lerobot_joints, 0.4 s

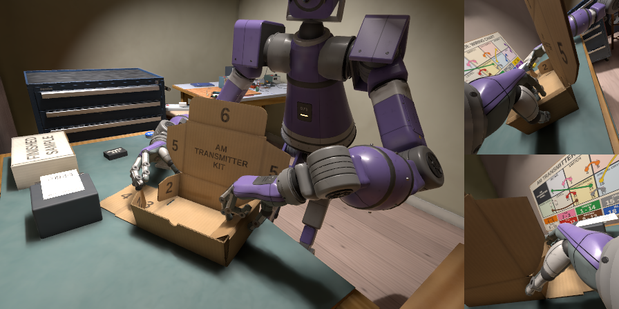R joints 29 28 -5 102 87 -35 1, 536 -140 81, 26 86 -43, 94 -11 33, 96, tips 15 -12 123, 21 106 124, 4 107 125, -13 107 122. L joints 63 31 -29 89 86 -74 -54, 526 86 67, 5 -28 -96, -18 94 -28, 34, tips 14 -22 124, 24 -73 126, 6 -69 126, -10 -41 65. Torso joints 420. Base. Camera 917 334 419, -74 -53 -41, -60 80 5
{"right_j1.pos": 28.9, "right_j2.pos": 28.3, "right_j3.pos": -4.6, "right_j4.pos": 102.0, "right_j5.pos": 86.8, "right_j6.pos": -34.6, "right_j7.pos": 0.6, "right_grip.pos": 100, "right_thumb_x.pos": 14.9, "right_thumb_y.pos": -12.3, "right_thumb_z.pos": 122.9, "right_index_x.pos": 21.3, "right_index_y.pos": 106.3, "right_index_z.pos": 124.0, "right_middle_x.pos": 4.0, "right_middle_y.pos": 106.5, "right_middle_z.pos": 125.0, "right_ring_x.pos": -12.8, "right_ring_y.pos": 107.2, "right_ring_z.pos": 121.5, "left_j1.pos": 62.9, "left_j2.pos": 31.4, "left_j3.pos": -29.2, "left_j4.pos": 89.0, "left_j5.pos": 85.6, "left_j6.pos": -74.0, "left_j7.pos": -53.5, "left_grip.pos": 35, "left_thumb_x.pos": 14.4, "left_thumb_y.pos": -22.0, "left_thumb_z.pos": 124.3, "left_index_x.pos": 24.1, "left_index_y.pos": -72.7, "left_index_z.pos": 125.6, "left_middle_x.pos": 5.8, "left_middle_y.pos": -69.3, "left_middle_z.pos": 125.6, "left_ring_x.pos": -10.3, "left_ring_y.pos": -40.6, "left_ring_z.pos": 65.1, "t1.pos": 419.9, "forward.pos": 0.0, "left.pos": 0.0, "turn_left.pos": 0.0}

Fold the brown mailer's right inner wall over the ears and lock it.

{"right_j1.pos": 39.4, "right_j2.pos": 29.5, "right_j3.pos": -8.6, "right_j4.pos": 92.1, "right_j5.pos": 95.6, "right_j6.pos": -47.5, "right_j7.pos": -10.2, "right_grip.pos": 100, "right_thumb_x.pos": 15.0, "right_thumb_y.pos": -11.0, "right_thumb_z.pos": 123.2, "right_index_x.pos": 21.3, "right_index_y.pos": 106.3, "right_index_z.pos": 124.2, "right_middle_x.pos": 3.9, "right_middle_y.pos": 107.1, "right_middle_z.pos": 125.0, "right_ring_x.pos": -12.9, "right_ring_y.pos": 107.2, "right_ring_z.pos": 121.5, "left_j1.pos": 62.9, "left_j2.pos": 31.4, "left_j3.pos": -29.2, "left_j4.pos": 88.9, "left_j5.pos": 85.6, "left_j6.pos": -74.0, "left_j7.pos": -53.5, "left_grip.pos": 20, "left_thumb_x.pos": 15.1, "left_thumb_y.pos": -25.4, "left_thumb_z.pos": 123.5, "left_index_x.pos": 24.1, "left_index_y.pos": -72.7, "left_index_z.pos": 125.6, "left_middle_x.pos": 6.0, "left_middle_y.pos": -67.1, "left_middle_z.pos": 124.7, "left_ring_x.pos": -10.3, "left_ring_y.pos": -40.5, "left_ring_z.pos": 64.2, "t1.pos": 419.9, "forward.pos": -0.1, "left.pos": 0.1, "turn_left.pos": 0.0}
